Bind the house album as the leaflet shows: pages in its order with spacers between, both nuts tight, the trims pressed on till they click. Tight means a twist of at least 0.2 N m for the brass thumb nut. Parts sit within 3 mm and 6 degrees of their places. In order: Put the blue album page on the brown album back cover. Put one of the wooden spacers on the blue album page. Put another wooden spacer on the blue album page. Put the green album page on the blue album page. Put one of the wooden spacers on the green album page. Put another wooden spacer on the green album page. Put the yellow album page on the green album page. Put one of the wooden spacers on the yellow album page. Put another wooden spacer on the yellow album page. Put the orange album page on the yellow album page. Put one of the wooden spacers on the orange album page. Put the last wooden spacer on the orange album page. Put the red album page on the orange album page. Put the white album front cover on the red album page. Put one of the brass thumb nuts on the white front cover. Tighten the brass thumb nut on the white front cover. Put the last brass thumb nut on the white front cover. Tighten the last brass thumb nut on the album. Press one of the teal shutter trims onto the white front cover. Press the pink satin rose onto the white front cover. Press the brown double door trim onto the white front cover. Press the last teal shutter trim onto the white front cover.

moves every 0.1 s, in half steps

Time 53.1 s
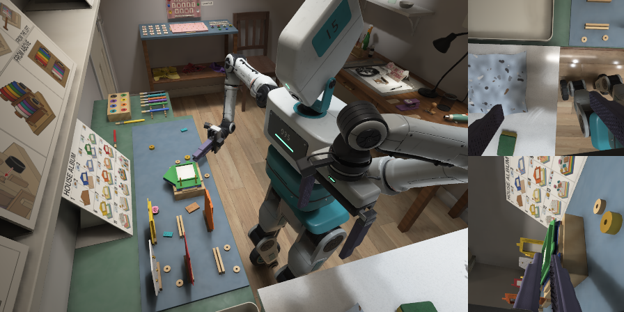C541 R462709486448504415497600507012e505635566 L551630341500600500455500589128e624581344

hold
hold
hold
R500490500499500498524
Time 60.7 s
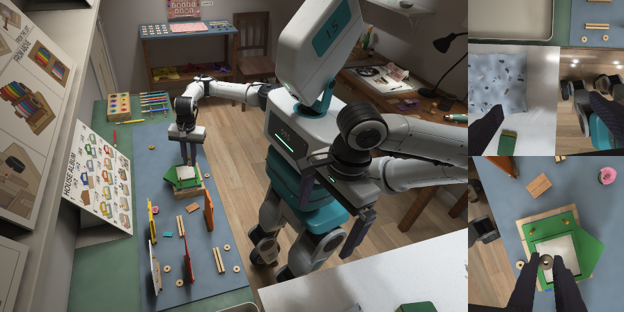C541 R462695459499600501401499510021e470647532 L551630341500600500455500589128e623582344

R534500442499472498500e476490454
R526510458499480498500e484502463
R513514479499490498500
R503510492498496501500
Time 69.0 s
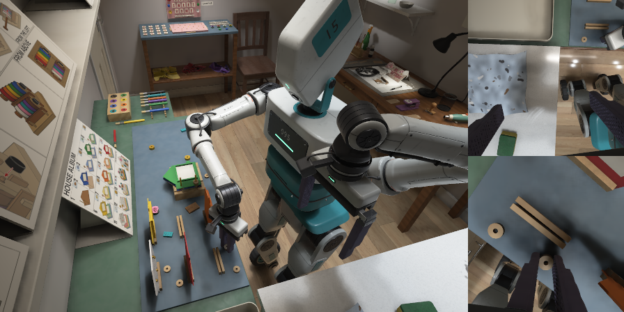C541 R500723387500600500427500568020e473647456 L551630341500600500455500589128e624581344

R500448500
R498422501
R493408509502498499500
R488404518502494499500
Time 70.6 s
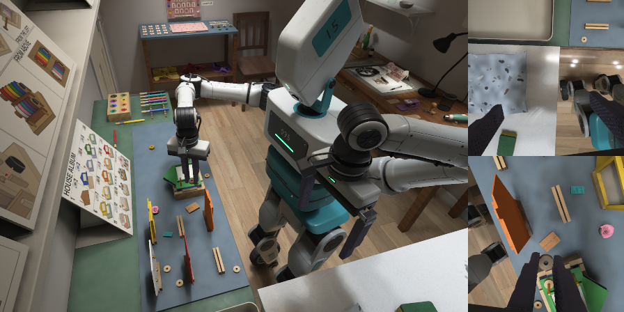C541 R466687430500600499402500518020e461632502 L551630341500600500455500589128e624582344

R441534575502472499500
R444536572502472499500
R454534559501478502500
R466530543501484502500
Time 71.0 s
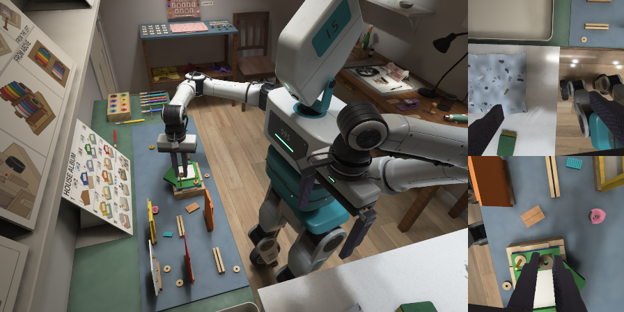C541 R455694445501600500400501500020e464637518 L551630341500600500455500589128e624582344

R482520523
R492510508500498500500
R499506503500498500500
hold
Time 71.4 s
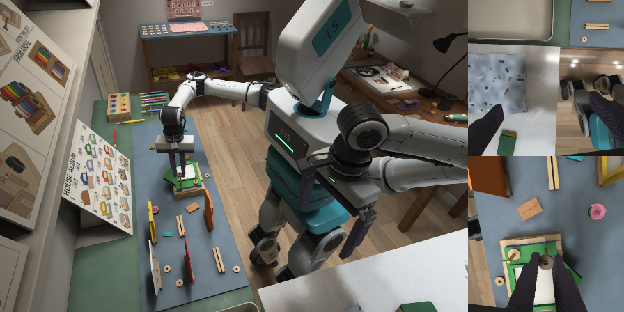C541 R453697447501600500400501497020e465638521 L551630341500600500455500589128e624581344

R500500500
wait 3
R500502500
R501506497
R501512497
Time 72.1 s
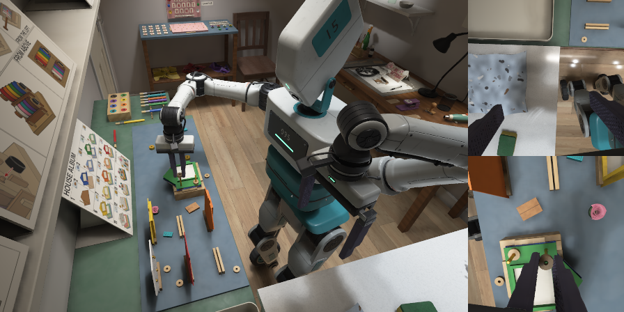C541 R453697447501600500400501497020e465639520 L551630341500600500455500589128e624581344

R500514500
R500512500
R500510500
R500508500
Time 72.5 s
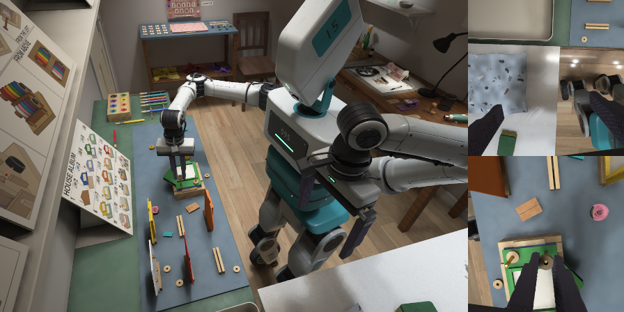C541 R453700447501600500400501497020e465640521 L551630341500600500455500589128e624581344

Re500496500
R500502500
hold
hold
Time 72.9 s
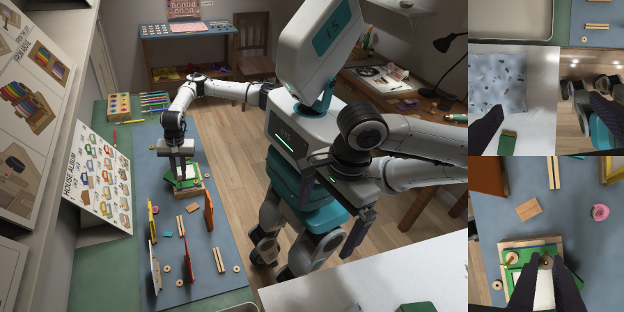C541 R453701447501600500400501497020e465639521 L551630341500600500455500589128e624581344

hold
R500506500
R500514500
R500526500
R500536500
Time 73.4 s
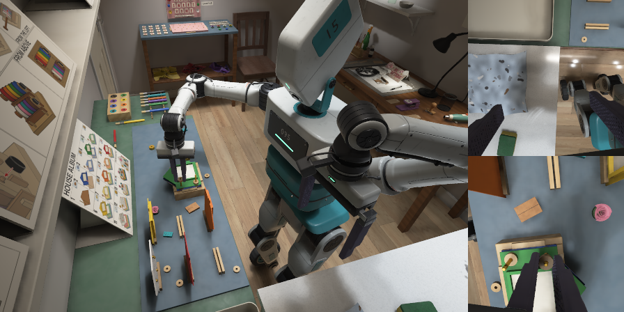C541 R453704447501600500400501497020e465641521 L551630341500600500455500589128e624581344

R500536500
R500528500499500503500
R500518500
R500508500
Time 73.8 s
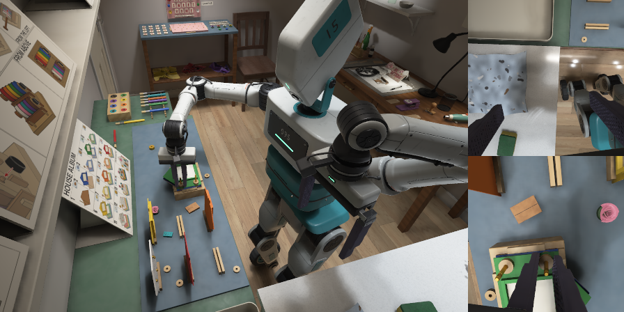C541 R453710447500600500400500497020e465643521 L551630341500600500455500589128e624581344

hold
hold
hold
R500500500500502500510
hold
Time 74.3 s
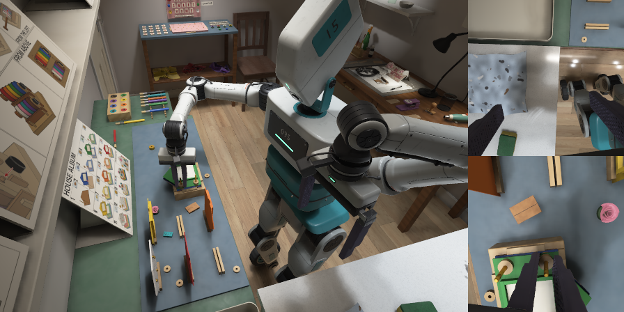C541 R453710447500600500400500497020e465643521 L551630341500600500455500589128e624581344

hold
hold
hold
hold
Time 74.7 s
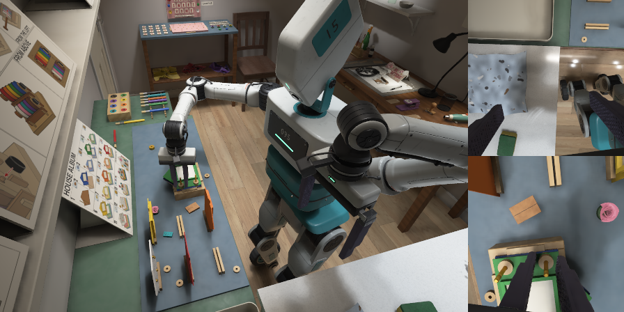C541 R453710447500600500400500498030e465643521 L551630341500600500455500589128e624581344

R500494500
R500484500
R497464497497498499500
R492442491493496499500
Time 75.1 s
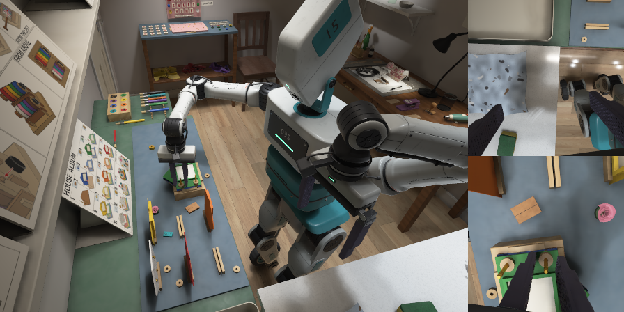C541 R453706446500600499400500497030e465642521 L551630341500600500455500589128e624581344

R486434482486496497500
R478442470477494497500
R471458462471492497500
R467472458468490496500
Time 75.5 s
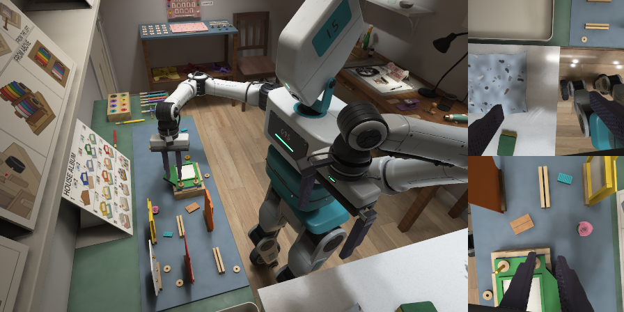C541 R448694440502598483400501492030e466639524 L551630341500600500455500589128e624581344

R465480454465488495500
R465484454463488496500
R465486454463490496500
R465484454463490496500e501512502
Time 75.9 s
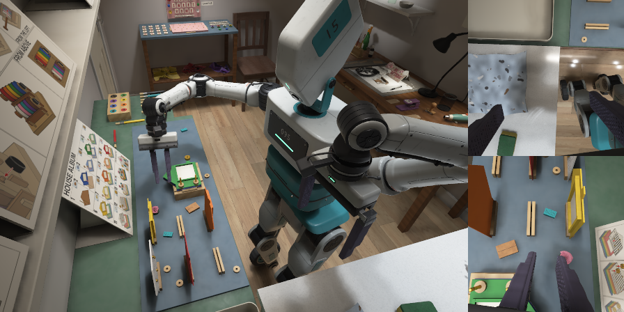C541 R440690430508590458401501483030e467643525 L551630341500600500455500589128e624581344

R465484454463490496500e502518499
R464484457463490496500e498522490
R467488458466490497500e498526486
R471494462471492497500
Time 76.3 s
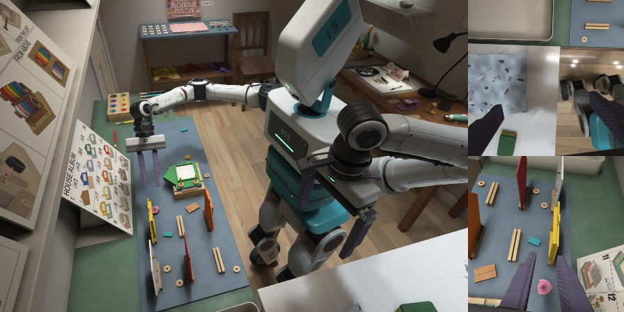C541 R433687420516575436403499475030e466648523 L551630341500600500455500589128e624582344

R478498470477494497500
R488504483487496499500
R495504493494498501500
R499502498
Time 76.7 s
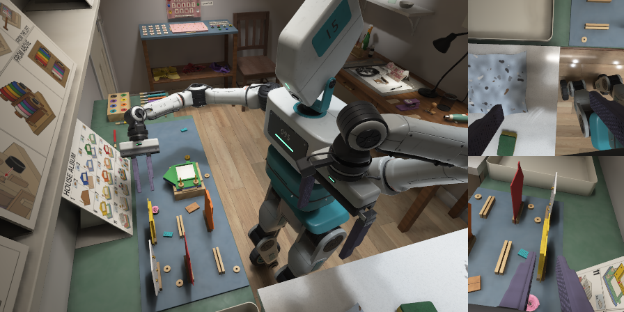C541 R429687416519567428404497471030e466651520 L551630341500600500455500589128e624581344

hold
hold
hold
R500504496
R502510490
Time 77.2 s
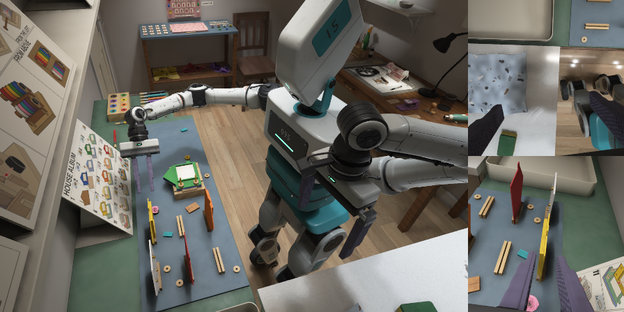C541 R430687416519567428404497472030e466652520 L551630341500600500455500589128e624581344

R505518482
R506520478
R505518481
R503512488501500502500
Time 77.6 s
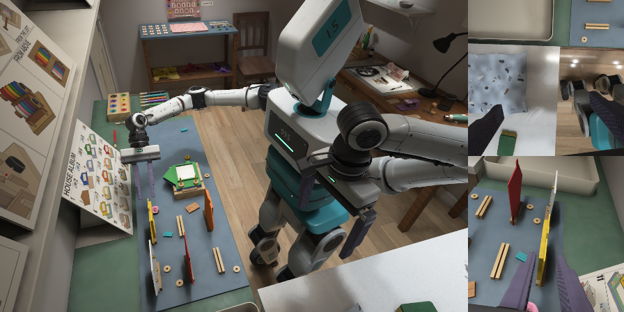C541 R431691411519567428404497471030e466653517 L551630341500600500455500589128e624581344

R502506495
hold
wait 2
R500500500500500500470
hold
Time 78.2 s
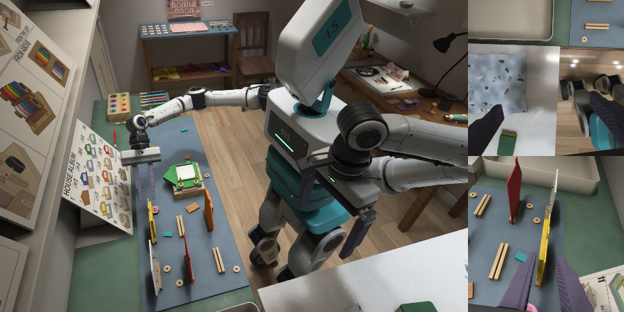C541 R431692411519567428404496472030e466654517 L551630341500600500455500589128e624581344

hold
hold
hold
hold
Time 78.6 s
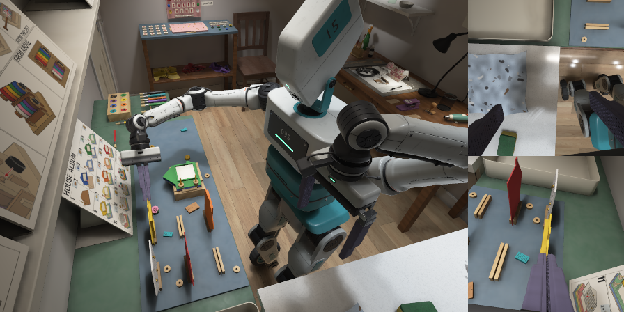C541 R431692411519567428404496471001e466654517 L551630341500600500455500589128e624581344

R500494500
R500484500
R502472506499502498500
R506462513498504494500
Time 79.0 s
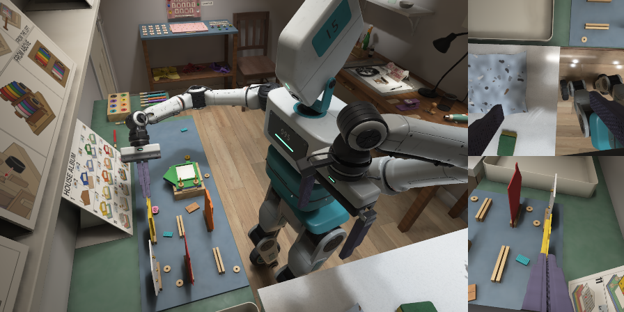C541 R431688412518567428404497473001e465652518 L551630341500600500455500589128e624581344

R512460528493508488500
R517470545489514481500
R521482559487518475500
R522486562484520474500
